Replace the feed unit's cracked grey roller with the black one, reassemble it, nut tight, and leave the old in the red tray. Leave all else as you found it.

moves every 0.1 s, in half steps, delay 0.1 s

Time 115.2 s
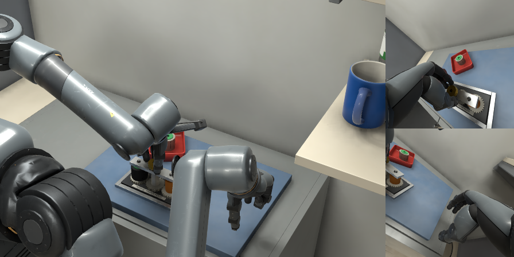C536 R528695447500600501551499586060t517509624i527585625m506585625r487540566e490691351 L480699488500600500533500406031t517477624i526430625m506429625r487460567e405629494

L500500500500518500500t500491500i499508500m500507500
L498500501500542500500t500491500i499511500m500512500e475480517
L498500501500568500500i499507500m500506500
L498500501500594500500t500496499i500503499m500501500e434466534
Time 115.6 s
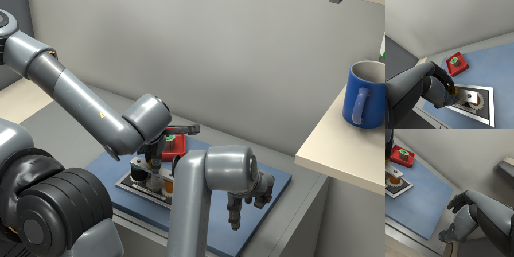C536 R528695447500600501551499586060t517509624i527585625m506585625r487540567e490691351 L480699488500600500510500400021t517473625i525434626m506436625r487460567e402627496

L497502499498610501500t501489497i499506498m500502498r500500499
L497502499498616501500t501482495i499510497m500505497r500500497e413470532
Re500498500 L497500499499620498500t501479493i499513496m500508496
L496500501499618498500r500500497e423470515
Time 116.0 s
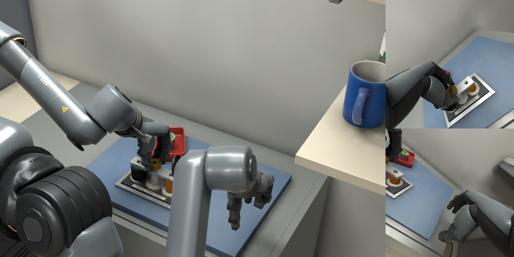C536 R528695447500600501551499586060t517509624i527585625m506585625r487540566e489690351 L480699488499600500434499425020t517472624i525434626m506436625r487460565e386620503

L497498502499612498500t502481494r500500497
L498498501499578498500i499514496r500500497
L498498501499544498500r500500497
L498498501500526500500e506470494
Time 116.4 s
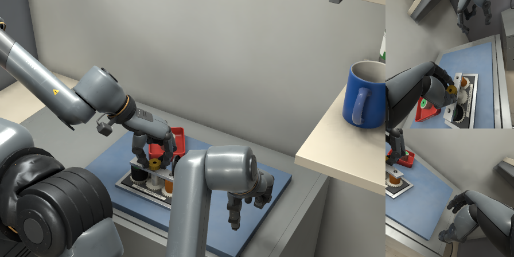C536 R528695447500600501551499586060t517509624i527585625m506585625r487540567e490691351 L479699488500600500401500485019t517470624i525433626m506436624r487460561e375614504

L498498501500524500500r500499497
L498498501498522501500
L498498501498522501500
L498498501500524500500r500499498
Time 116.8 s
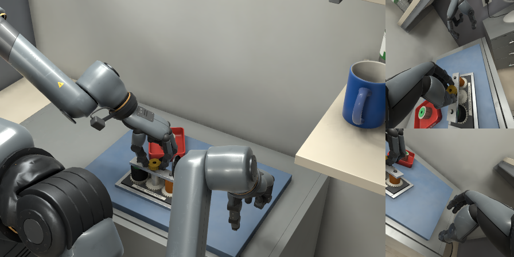C536 R528695447500600501551499586060t517509624i527585625m506585625r487540567e490691351 L479699488500600500400500503019t517470624i525433626m506436624r487459558e377607503

L498496501500524500500
L499496503500522500500e539448472
L501496504502522499500
L501498502503528501500
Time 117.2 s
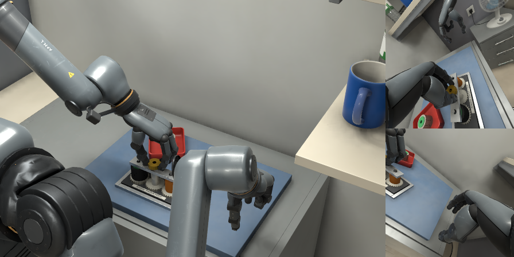C536 R528695447500600501551499586060t517509624i527585625m506585625r487540567e490691351 L479699488500600499402500521019t517470624i525433626m506436624r487458556e383598498

L500498500501536502500
L498498501500540500500
L498496501500540500500e485562517
L500498500500540500500
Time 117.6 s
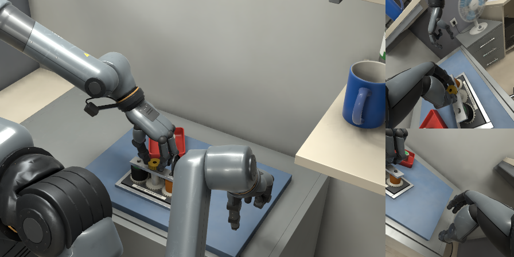C536 R527695447500600500551499586060t517509624i527585625m506585625r487540567e490691351 L479699488500600500411500546019t517471624i525433626m506436624r487458556e380609503

L499498498500544500500
L500498500503570501500e529560497
L499498503503596501500
L500500500500612500500e588550470
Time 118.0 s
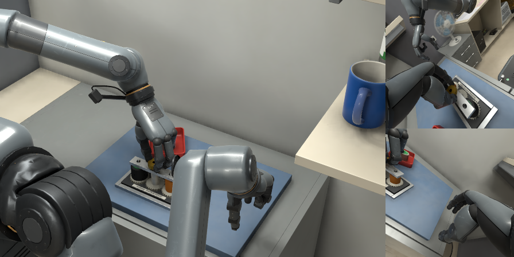C536 R527695447500600501551499586060t517509624i527585625m506585625r487540567e489690351 L479699488500600500440500580019t517471624i525434626m506436624r487458556e382622504

L499500498501618502500
L499498498503620501500e613516439
L499498498503616501500
L497498499503594501500
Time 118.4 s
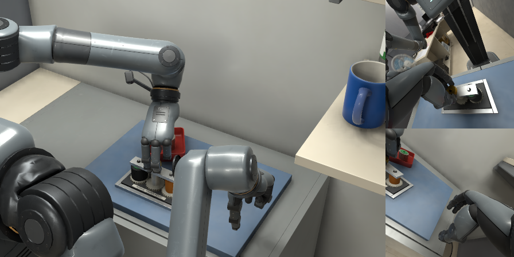C536 R528695447500600500551499586060t517509624i527585625m506585625r487540567e490691351 L480699488501600499524501597019t517471624i525434626m506436624r487458556e403631495

L498498501503570501500
L498498501503540501500
hold
hold
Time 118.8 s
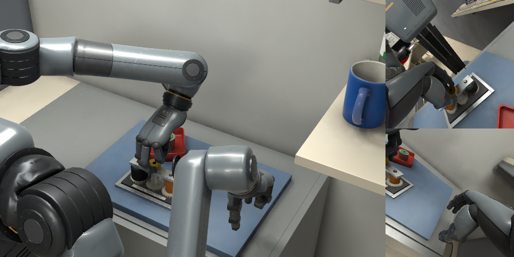C536 R528695447500600500551499586060t517509624i527585625m506585625r487540567e490691351 L480699488500600499563501578019t517471624i525434626m506436624r487458556e416632485

L498498501503494501500t501485496i499511497m500506498r500499500
L498498501501482502500t500494499i500504499m500502499e493492507
L497496502500458500500t500501500i500499500m500499500r500501500
L497494502500432500500t501501500m500499500r500501500
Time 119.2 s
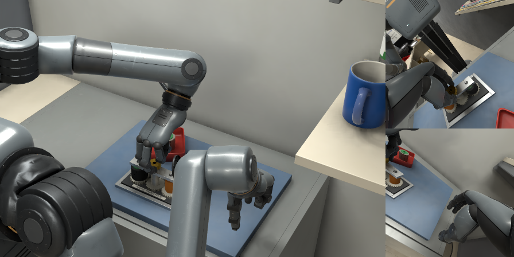C536 R528695447500600501551499586060t517509624i527585625m506585625r487540566e490690351 L480699488500600500555500584021t516472624i525434626m506436624r486457556e415632485

L497494502500406500500t501501500i500498500m500498500e417492563
L497494502499388498500t501501500i500497500m500498500e399482568
L496496501499382498500t501504500i501494500m500495500r500500501
L497498499499384498500t501504499i500496499m500495499r500501505e394464547
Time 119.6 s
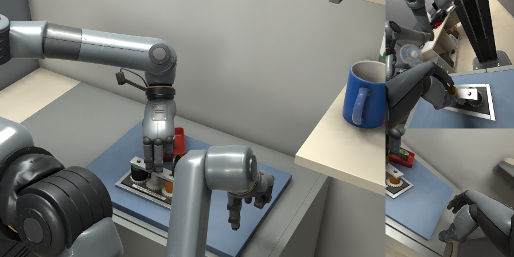C536 R528695447500600501551499586060t517509624i527585625m506585625r487540566e489690351 L479698488500600501485499599026t516474624i526431626m506432625r487458556e399629497

L497500499499392498500i500499499m500496499r500500506
L500498500499404498500t500501500m500499500r500500506e437434513
L502498499498420497500m500501500r500501505
L499500498498446497500t500499500r500501504
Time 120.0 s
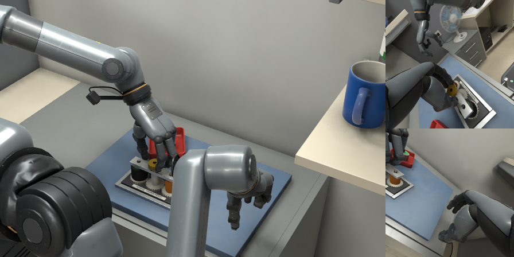C536 R528695447500600501551499586060t517509624i527585625m506585625r487540567e490691351 L479698488499600500421499561033t517478624i526429625m506428624r487459563e380619504

L499500498499466498500i500501500m500501500r500501503
L500500500500472500500e510446486
L500500500502474499500
L502498499502474499500
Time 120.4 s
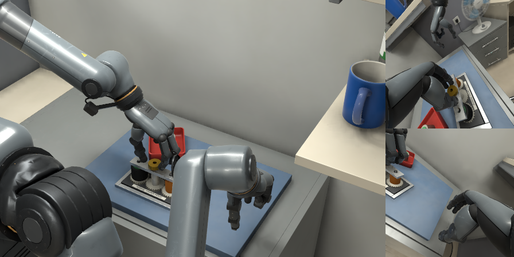C536 R528695447500600500551499586060t517509624i527585625m506585625r487540567e490690351 L479698488500600500407500536031t517477624i526429625m506429624r487460566e380607502

L499498498500474500500e529442471
L498500497498474501500e494494499
L497502499498472501500
L497502502500460500500
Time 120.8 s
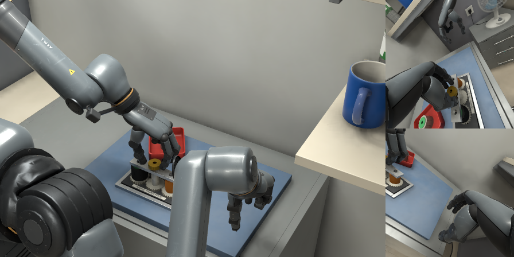C536 R528695446500600501551499586060t517509624i527585625m506585625r487540567e490690351 L479698487499600500402499517031t517477624i526430625m506429624r487460566e383598499

L499502498500440500500
L503500501499424498500e477574520
L503500501499410498500
L502500499500394500500e538542499
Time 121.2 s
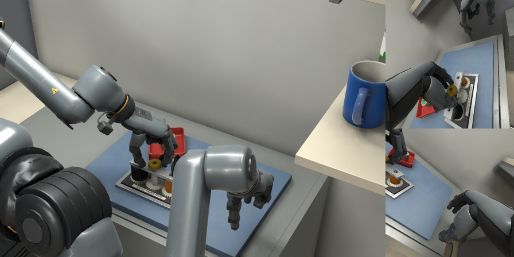C536 R527695447500600501551499586060t517509624i527585625m506585625r487540567e490691351 L479698488500600499405499469031t517477624i526429625m506429624r487460566e375613504

L502500499500384500500
L503500498502384499500e587524478
Re500500500 L503502498501382502500
L502502499501382502500
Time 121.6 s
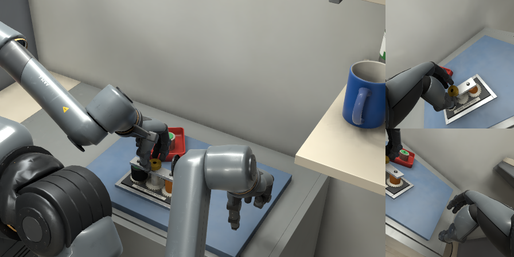C536 R528695447500600500551499586060t517509624i527585625m506585625r487540566e489690351 L479698488501600499462500408031t517477624i526429625m506429624r487460566e387621502

L501504497499398503500e580534461
L501504497499422503500
L499504498501454502500
L497502499501480502500
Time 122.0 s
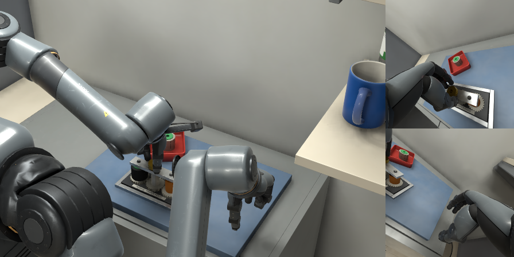C536 R528695447500600501551499586060t517509624i527585625m506585625r487540567e490690351 L480699488501600500528499404031t517477624i526429625m506429624r487460566e403628495

hold
hold
L502500499500502500500i500501500
L499500498500508500500t500494500i499506500m500506500
L499500498500518500500t500489500i499512500m500512500
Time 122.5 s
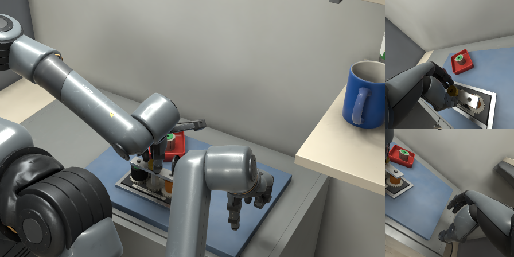C536 R528695447500600501551499586060t517509624i527585625m506585625r487540567e490690351 L479699488500600500533500405031t517477624i526430625m506429624r487460566e405629494

L498500501500542500500t500494500i499506500m500506500
L498500501500570500500t500496499i500502499m500499499e455472530
L498502501500594500500t501490496i500504497m500499498r500500497
L498502501500610500500t502484495i499508497m500503498e420464534
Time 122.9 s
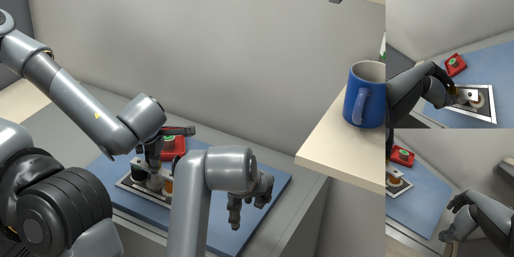C536 R528695447500600501551499586060t517509624i527585625m506585625r487540567e490691351 L479699488500600500502500400022t517473624i525434625m506436624r487460566e399626497

L498500501500618500500m500504498r500500497
L498498501500618500500t501485496i499510498m500505499r500500497e413472525
L498498501497618499500i499511497r500500497
L498498501497614499500i499512497r500500497e450460504
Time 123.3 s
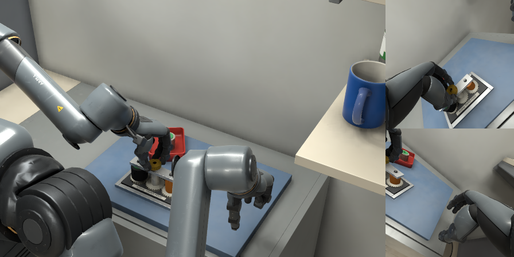C536 R528695447500600501551499586060t517509624i527585625m506585625r487540567e490690351 L479699488499600501426500433019t517470623i525432625m506436623r487460563e382619504

L497498499499578498500m500505498r500500497
L499498498499542498500
L500498500499526498500t502487496r500499498
L498498501499522498500
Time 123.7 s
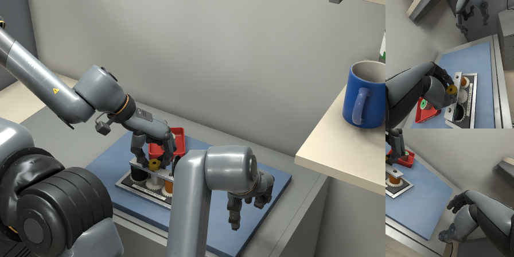C536 R528695447500600501551499586060t517509624i527585625m506585625r487540567e490691351 L479699488500600500401500487019t516470623i525433625m506436623r487460559e375612504

L498498501500522500500t502491498i499509498m500503499r500499498
L500498500500522500500t502490497i499510497r500499499e518462488
L500498500500522500500t502488497i499511497m500504498r500499499
L499498498498522501500t502489497i499510497r500499499
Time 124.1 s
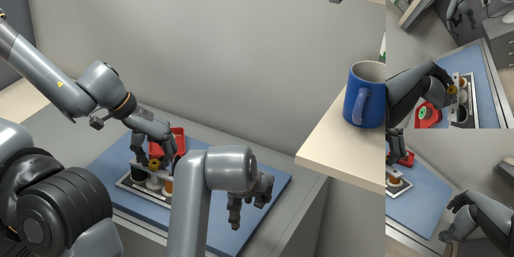C536 R528695447500600500551499586060t517509624i527585625m506585625r487540567e490691351 L479699488501600500400501505019t517471623i525433625m506436623r487458557e377607503

L498498501501520502500m500503499r500499499e537448473
L499496503501520502500e539452472
L501498502502526499500m500503499e509496496
L500498500502534499500t501487496i499512497m500505498
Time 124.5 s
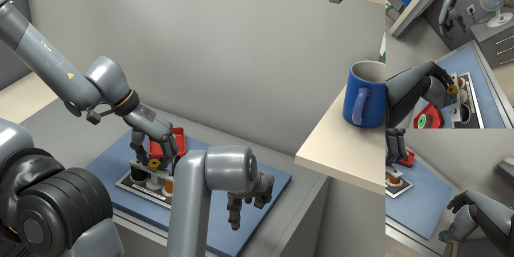C536 R528695447500600501551499586060t517509624i527585625m506585625r487540567e490691351 L479699488500600499402500521019t517471623i525432625m506436623r486457556e385596497

L497498499500538500500t501486496
L496498501500540500500
L497498499501542502500
L499498498501542502500
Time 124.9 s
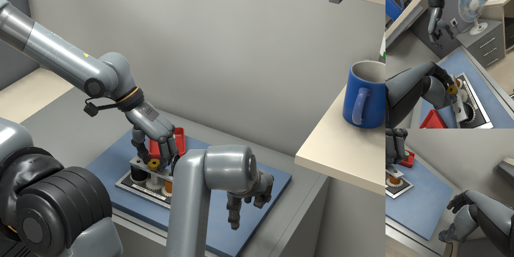C536 R527695447500600500551499586060t517509624i527585625m506585625r487540567e490691351 L479699488501600500411501546019t517470623i525433625m506437623r486457556e379611503

L499500498501562502500t502487496e524560501
L498500501500592500500t502491498i499509498m500502499
L498500501500610500500e586554474
L498500501501618502500t502489497i499511497m500504499
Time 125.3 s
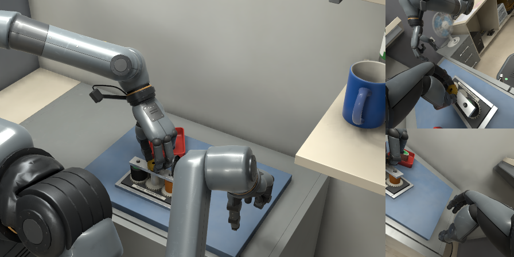C536 R528695447500600501551499586060t517509624i527585625m506585625r487540567e490691351 L479699488500600500444500583019t517470623i525433625m506437623r486457556e384626503

L497500499503620501500t502487496m500505498
L497500499503618501500t502486496i499512497m500505498e609510432
L497500502503602501500
L497498502501578502500i499511497
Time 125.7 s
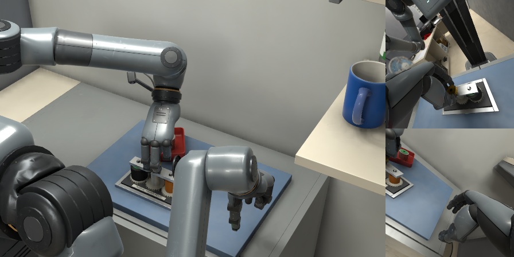C536 R528696447500600500551499586060t517509624i527585625m506585625r487540567e489690351 L480699488501600499529500596019t517471623i525433625m506437623r486457556e407631492

L495498503501548502500
L495498503503518501500
L495498503503504501500
hold
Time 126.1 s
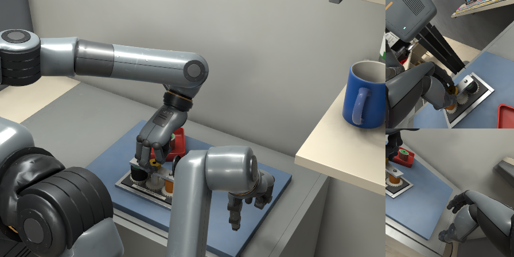C536 R528695447500600501551499586060t517509624i527585625m506585625r487540567e489690351 L480699488500600499563501578019t517471623i525434625m506437623r486457556e416632484

hold
L500500500500500500500
hold
hold
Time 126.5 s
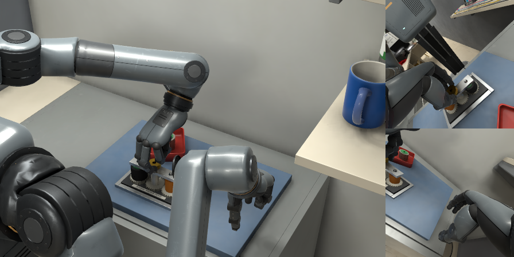C536 R528695447500600501551499586060t517509624i527585625m506585625r487540567e489690351 L480699488500600499564501577019t517471623i525434625m506437623r486457556e417632484

L497498502
hold
L500500500500500500500
hold
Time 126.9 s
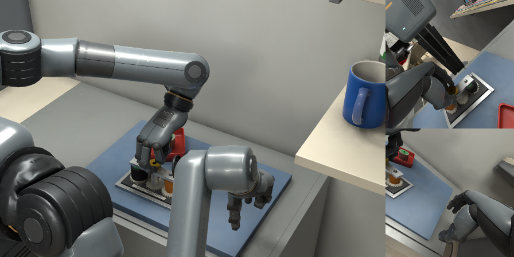C536 R528695447500600501551499586060t517509624i527585625m506585625r487540567e489690351 L480699488500600499564501577019t517471623i525434625m506437623r486457556e417632484

hold
hold
L497498502502492499500t502490497i499507498m500502499
L495496503502480499500t500498500i500502500m500501500
L495496503500456500500t500501500i500499500m500499500
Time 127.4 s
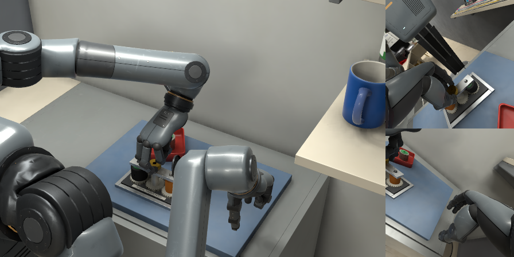C536 R528695447500600501551499586060t517509624i527585625m506585625r487540567e489690351 L480699488500600499562500578019t517471623i525434625m506437623r486457556e416632484

L495494503500430500500t501501500i500498500m500499500
L495492503500406500500t501501500i500497500m500498500e415490564
L497494502499388498500t501502500i500497500m500498500e394484568
L498496501497382499500t501502500i500497500m500498499
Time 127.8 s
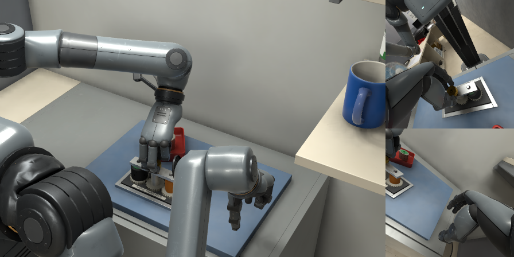C536 R528695447500600501551499586060t517509624i527585625m506585625r487540567e489690351 L480699488500600501518499598025t516474624i525432625m506434624r486457556e405632494

L498498501497382499500e391472546
L498498501499392498500
L499498498498404497500e432436517
L499498498498420497500e463418503
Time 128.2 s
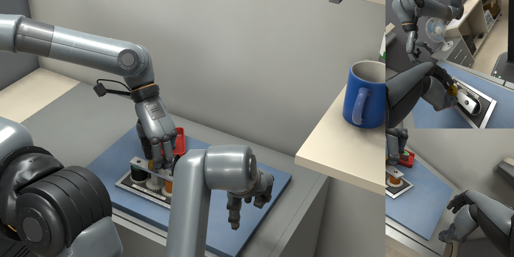C536 R527695447500600501551499586060t517509624i527585625m506585625r487540567e489690351 L479698489499600501438499579029t517476624i526429625m506431623r486457556e383625504

L500498500499444498500r500500501
L499498498499464498500t500501500m500499501r500501505
L500500500499470498500r500503506
L500500500500472500500m500498501r500502507
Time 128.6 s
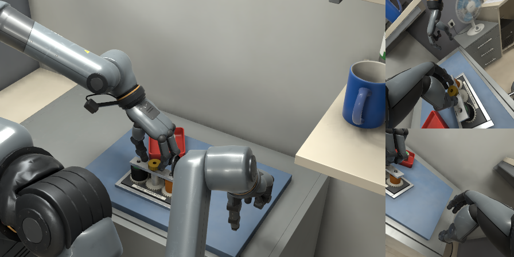C536 R528695447500600501551499586060t517509624i527585625m506585625r487540567e489690351 L479698488500600500410500543029t517476624i526429625m506432623r487458558e378611504

L499500498500474500500r500501505e525436476
L501498502502472499500r500500504
L500498500500472500500
L496500493498472501500
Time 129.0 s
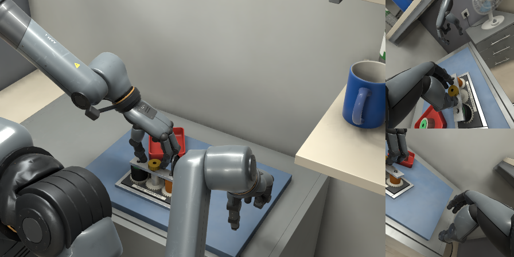C536 R528695447500600500551499586060t517509624i527585625m506585625r487540567e490690351 L479698489500600501403500523031t517477624i526429625m506430624r487460565e383598499

L496504498498454501500r500500501
L498504504497432499500e457590533
L501500504499416498500
L504498499502400499500i500501500e514554507
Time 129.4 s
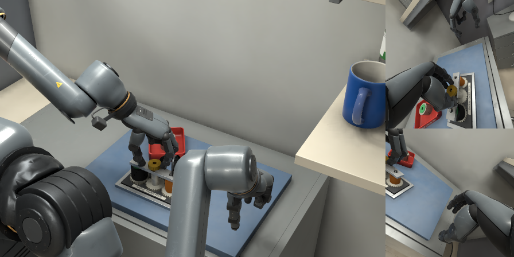C536 R527695447500600500551499586060t517509624i527585625m506585625r487540567e489690351 L479699488499600499401499488031t517477624i526429625m506430624r487460567e376609503

L504498495502388499500
L503500498500384500500e574530484
L502502499500382500500
L502502499501382502500e596528464
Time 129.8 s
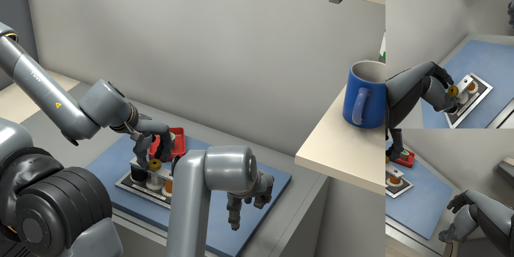C536 R528695447500600501551499586060t517509624i527585625m506585625r487540566e490691351 L479698488501600499440499420031t517477624i526429625m506430624r487460567e384619503

L501502497499386503500
L499504496499408503500
L499508496501434502500e552522470
L499506498501464502500e527506482
